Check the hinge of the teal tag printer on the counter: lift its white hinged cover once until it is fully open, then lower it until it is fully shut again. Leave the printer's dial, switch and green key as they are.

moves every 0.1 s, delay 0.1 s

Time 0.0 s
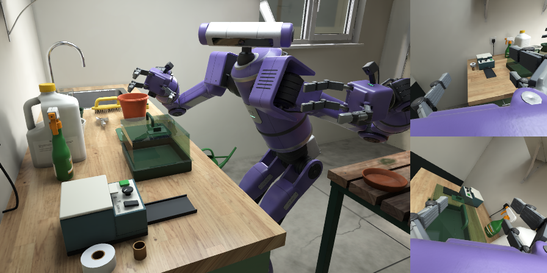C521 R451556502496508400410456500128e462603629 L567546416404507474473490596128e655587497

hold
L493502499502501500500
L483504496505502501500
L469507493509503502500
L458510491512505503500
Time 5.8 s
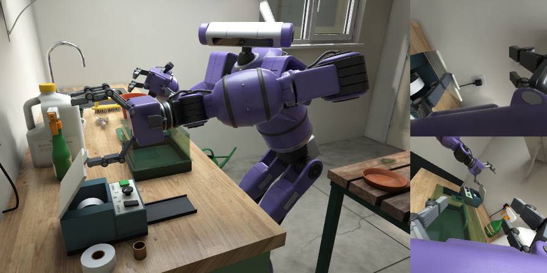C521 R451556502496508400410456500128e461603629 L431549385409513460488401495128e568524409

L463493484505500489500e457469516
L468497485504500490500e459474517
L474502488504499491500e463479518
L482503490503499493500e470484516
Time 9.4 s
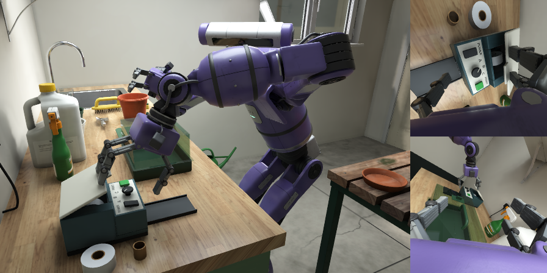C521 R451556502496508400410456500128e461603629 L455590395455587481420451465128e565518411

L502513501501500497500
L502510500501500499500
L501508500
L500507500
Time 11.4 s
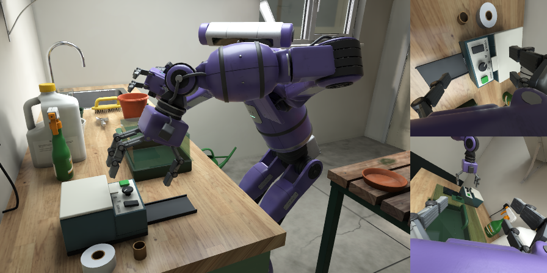C521 R451556502497508400410456500128e462603629 L463580399458589482418454465128e575523409

L518480508
L514487506
L507494503
hold
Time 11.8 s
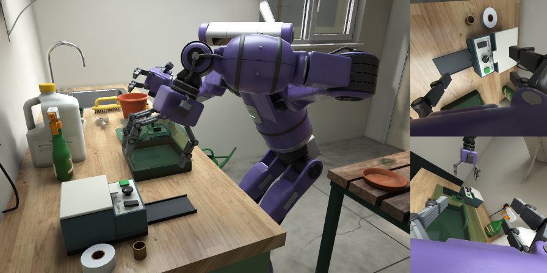C521 R451556502497508400410456500128e461603629 L470573402458589482418454465128e580528408

hold
hold
hold
hold
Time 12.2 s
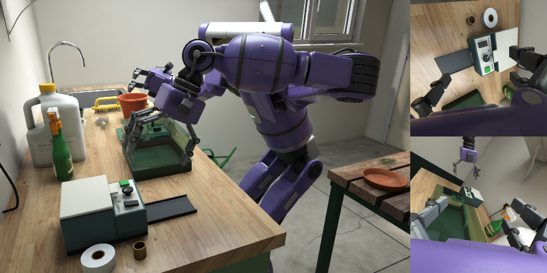C521 R451556502496508400410456500128e461603629 L470572402458589482418455465128e580528408

L500500500
hold
hold
hold
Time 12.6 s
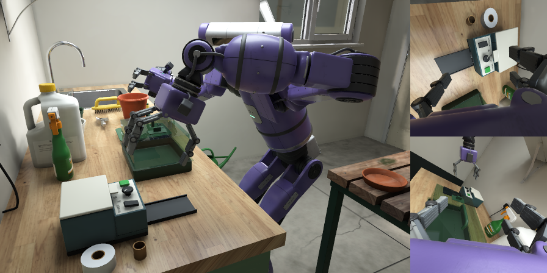C521 R451556502496508400410456500128e461603629 L470572402458589482418455465128e580528408

hold
hold
hold
hold
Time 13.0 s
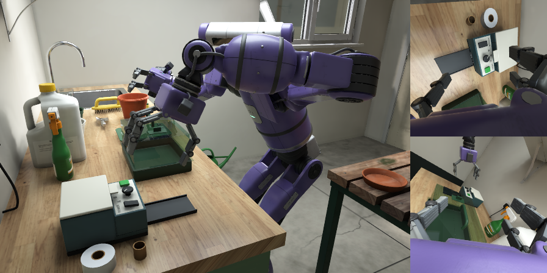C521 R451556502496508400410456500128e461603629 L470572402458589482418455465128e580528408

done
